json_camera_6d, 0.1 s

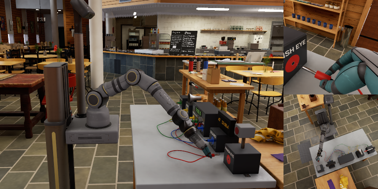R 310 278 1123, 56 80 24, 9 22 -97, 2, tips 13 29 104, 13 50 105, 5 38 53. Base. Camera 588, 2 -97 -23
{"arm": {"position": [0.310, 0.278, 1.123], "rotation": [0.826, -0.562, -0.053, 0.090, 0.225, -0.970], "gripper": 0.002, "thumb": [0.013, 0.029, 0.104], "index": [0.013, 0.050, 0.105], "middle": [0.005, 0.038, 0.053]}, "base": [0.000, 0.000, 0.000]}

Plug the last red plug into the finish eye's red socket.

{"arm": {"position": [0.331, 0.292, 1.116], "rotation": [0.829, -0.554, -0.071, 0.070, 0.229, -0.971], "gripper": 0.000, "thumb": [0.015, 0.047, 0.097], "index": [0.016, 0.032, 0.097], "middle": [0.005, 0.038, 0.053]}, "base": [0.000, 0.000, 0.000]}
